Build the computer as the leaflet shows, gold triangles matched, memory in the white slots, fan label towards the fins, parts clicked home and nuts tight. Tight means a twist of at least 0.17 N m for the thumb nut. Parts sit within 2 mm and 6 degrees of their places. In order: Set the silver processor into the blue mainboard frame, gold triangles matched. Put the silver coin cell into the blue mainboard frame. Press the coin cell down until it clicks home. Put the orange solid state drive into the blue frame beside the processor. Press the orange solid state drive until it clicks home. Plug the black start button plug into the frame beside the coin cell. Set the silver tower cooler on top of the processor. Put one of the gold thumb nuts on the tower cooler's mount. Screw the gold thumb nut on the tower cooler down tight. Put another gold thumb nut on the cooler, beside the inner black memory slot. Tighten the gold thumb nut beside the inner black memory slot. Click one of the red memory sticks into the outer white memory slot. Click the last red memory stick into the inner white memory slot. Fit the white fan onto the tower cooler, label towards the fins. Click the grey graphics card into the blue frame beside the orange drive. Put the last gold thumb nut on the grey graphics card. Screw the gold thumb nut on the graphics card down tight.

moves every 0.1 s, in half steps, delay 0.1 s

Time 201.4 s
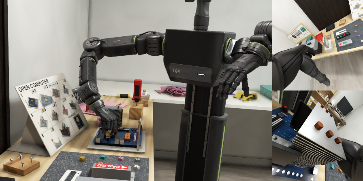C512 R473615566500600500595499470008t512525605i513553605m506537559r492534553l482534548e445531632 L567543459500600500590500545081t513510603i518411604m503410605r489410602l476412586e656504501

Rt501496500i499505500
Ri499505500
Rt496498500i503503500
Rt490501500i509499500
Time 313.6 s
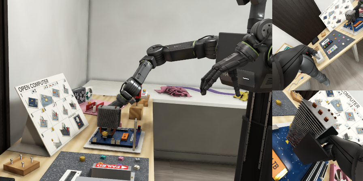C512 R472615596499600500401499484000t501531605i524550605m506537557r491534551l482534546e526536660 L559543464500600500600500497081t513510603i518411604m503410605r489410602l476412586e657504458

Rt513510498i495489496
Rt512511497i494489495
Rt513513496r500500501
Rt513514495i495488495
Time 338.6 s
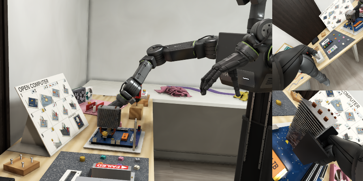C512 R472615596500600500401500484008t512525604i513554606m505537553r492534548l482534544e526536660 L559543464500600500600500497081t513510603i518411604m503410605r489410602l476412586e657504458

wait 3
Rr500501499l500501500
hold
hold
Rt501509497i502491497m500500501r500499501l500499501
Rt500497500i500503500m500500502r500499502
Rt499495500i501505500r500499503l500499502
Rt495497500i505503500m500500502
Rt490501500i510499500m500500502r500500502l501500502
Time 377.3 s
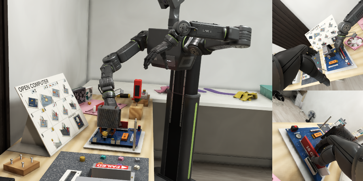C512 R476616609506600493531491405021t514522604i520556606m505556605r492533552l482533549e463556705 L521543589500600500597500523081t513510603i518411604m503410605r489410602l476412586e617505609

R492444527500494500500t499499500
R479438564502480501500r500500502
R464444606503464502500
R453458640503456502500e421484611
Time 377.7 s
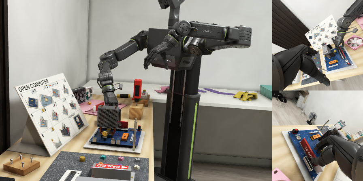C512 R474608614506600494536492407024t513521605i520557606m505558606r492533555l482533549e458553709 L521543589500600500597500523081t513510603i518411604m503410605r489410602l476412586e617505609

R448472657503452502500e427486623
R448482664503454502500
R447490666503454502500
R447496666503454502500
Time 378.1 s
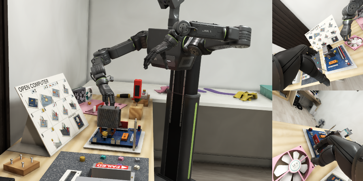C512 R466604637505600496557494418024t513521605i520557606m505558606r492533555l482533550e446551727 L521543589500600500597500523081t513510603i518411604m503410605r489410602l476412586e617505609

R447500666503456502500
R447504666503456502500
R446508667504456505500e486478615
R445510664504454505500e492474610
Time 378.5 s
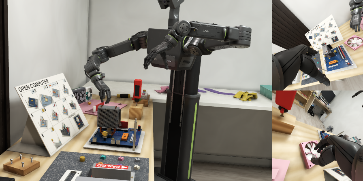C512 R458604663503600498575496434024t513521605i520557606m505558606r492533555l482533550e441550748 L521543589500600500597500523081t513510603i518411604m503410605r489410602l476412586e617505609

R446514663502454504500e496472600
R453516648503456502500
R459520630503458502500
R468522601503466502500
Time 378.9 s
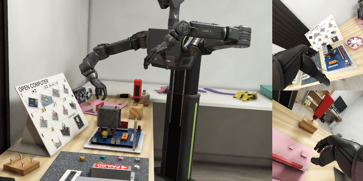C512 R449606687501600499588499453024t513521605i520557606m505558606r492533555l482533550e440545765 L521543589500600500597500523081t513510603i518411604m503410605r489410602l476412586e617505609

R476524575502474501500
R485518546
hold
hold
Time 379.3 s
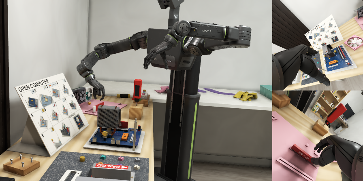C512 R446609698500600500594500466024t513521605i520557606m505558606r492533555l482533550e441544772 L521543589500600500597500523081t513510603i518411604m503410605r489410602l476412586e617505609

hold
hold
R502500501
hold
hold
R503502500
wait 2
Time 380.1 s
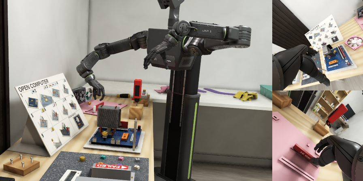C512 R445610699500600500594500466024t513521605i520557606m505558606r492533555l482533550e441544772 L521543589500600500597500523081t513510603i518411604m503410605r489410602l476412586e617505609

hold
hold
R505514504499500502500
R506528505
R506540505
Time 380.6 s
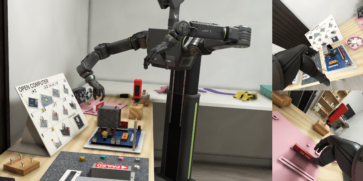C512 R446611699500600500594500466024t513521605i520557606m505558606r492533555l482533550e441545772 L521543589500600500597500523081t513510603i518411604m503410605r489410602l476412586e617505609

R505542504
R503534502
R503524502
hold
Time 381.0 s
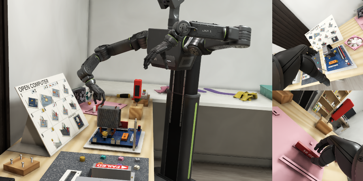C512 R446617699500600500594500466024t513521605i520557606m505558606r492533555l482533550e442547771 L521543589500600500597500523081t513510603i518411604m503410605r489410602l476412586e617505609

R502506501
hold
hold
hold
Rt500504500i500496500m500497500
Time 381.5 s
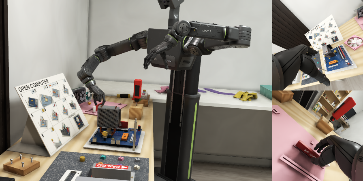C512 R446619699500600500594500466024t513521605i520557606m505558606r492533555l482533550e442548771 L521543589500600500597500523081t513510603i518411604m503410605r489410602l476412586e617505609

Rt500506500i500494500m500494500
Ri500494500
Rt500505500i500494500m500494500
Rt500505500i500494500m500494500
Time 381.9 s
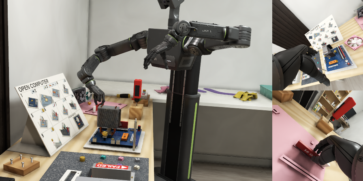C512 R446619699500600500594500466013t513526605i520552606m505553606r492533555l482533550e442548771 L521543589500600500597500523081t513510603i518411604m503410605r489410602l476412586e617505609

Rt500505500i500494500m500494500
Rt500505500i500493500m500494500
Rt500502500m500494500
Rt501511496i498494497m500495497
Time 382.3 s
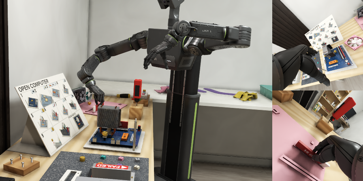C512 R446618699500600500594500466004t513529605i521546607m505547606r492533555l482533550e442548771 L521543589500600500597500523081t513510603i518411604m503410605r489410602l476412586e617505609

Rt504531484i496485492m499487491r500501498l501500499
Rt507545467i494478486m498480484r500500497l501500498
Rt508546463i494475484m497478483
Ri493474484m496477484r500500498l501500498
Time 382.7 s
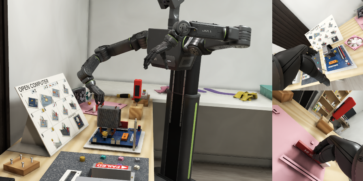C512 R446619699500600500594500466000t513532604i520545605m506545605r492534553l482533548e442548771 L521543589500600500597500523081t513510603i518411604m503410605r489410602l476412586e617505609

Rr500500498l500500498
Rt509544465r500500498
Rm497476483r500500498l500500498
hold
Rr500500498l500501498
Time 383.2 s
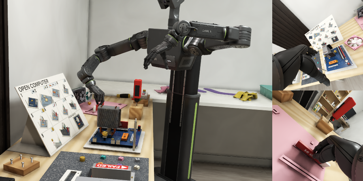C512 R447619699500600500594500466000t513533604i520545606m506546605r492533550l482533545e442548770 L521543589500600500597500523081t513510603i518411604m503410605r489410602l476412586e617505609

R500498503
Rr499501498l501499501
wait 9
R500494503
R500488503
R500482503
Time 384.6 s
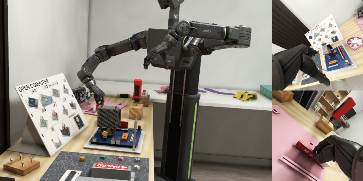C512 R447618699500600500594500466000t513533604i520545606m506546605r491534548l483532545e442548771 L521543589500600500597500523081t513510603i518411604m503410605r489410602l476412586e617505609

R500478500
R502476501
R502472497500502500500
R509466482500510500500
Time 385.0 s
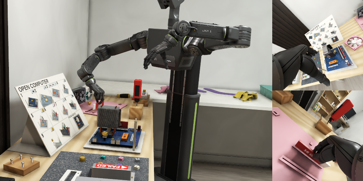C512 R446616699500600500594500466000t513533604i520545606m506545605r491534548l483532545e442547771 L521543589500600500597500523081t513510603i518411604m503410605r489410602l476412586e617505609

R516458459500520500500
R524450425500534500500e491490473
R532442399500546500500e488492456
R539438379500554500500e488494440
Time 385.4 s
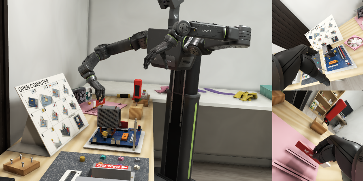C512 R448610694499600500591501458000t513533604i520545606m506545605r491534548l483532545e441546770 L521543589500600500597500523081t513510603i518411604m503410605r489410602l476412586e617505609

R542436369498556499500e488496430
R545436366498554499500
R545440361497552500500
R545444361497552500500
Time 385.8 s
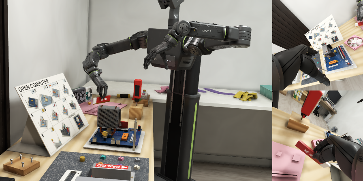C512 R454600674499600501575501434000t513533604i520545606m506545605r491534548l483532545e439545760 L521543589500600500597500523081t513510603i518411604m503410605r489410602l476412586e617505609

R547448360497552500500
R547452360497554500500
R548458358497554500500
R547466355497554500500e528488371
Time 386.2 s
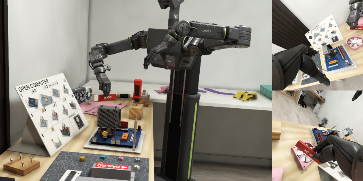C512 R461592652499600501554501416000t513533604i520545606m506545605r491534548l483532545e439544744 L521543589500600500597500523081t513510603i518411604m503410605r489410602l476412586e617505609

R549476354497554500500
R547490352497556500500
R547508355499558502500
R543536364499560502500
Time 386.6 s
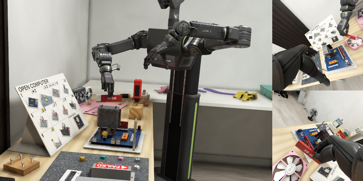C512 R468588629500600501527501404000t513533604i520545606m506545605r491534548l483532545e444543723 L521543589500600500597500523081t513510603i518411604m503410605r489410602l476412586e617505609

R539562379498558503500
R529584409498546503500
R520592440496530502500
R511584468
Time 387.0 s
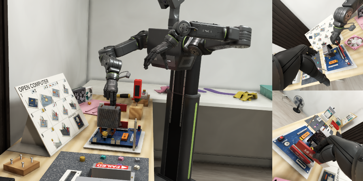C512 R474596609500600502497502400000t513533604i520545606m506545605r491534548l483532545e458546705 L521543588500600500597500523081t513510603i518411604m503410605r489410602l476412586e617505609

R504570488499508502500
R501548498499504502500
hold
hold
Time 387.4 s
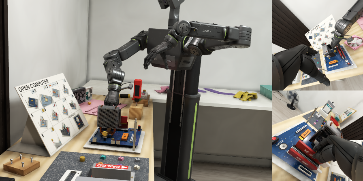C512 R475608604500600501490501401000t513533604i520545606m506545605r491534548l483532545e465551701 L521543589500600500597500523081t513510603i518411604m503410605r489410602l476412586e617505609

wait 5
R499496504
hold
hold
hold
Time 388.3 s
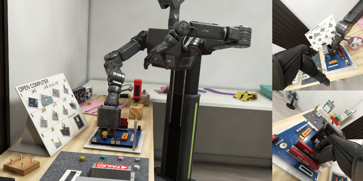C512 R475609604499600500489500401000t513533604i520545606m506545605r491534548l483532545e465552701 L521543589500600500597500523081t513510603i518411604m503410605r489410602l476412586e617505609

hold
R500502503496498499500
R502506504491498498500
R502512507488496499500e493508512
R502512507490498497500
R504512505
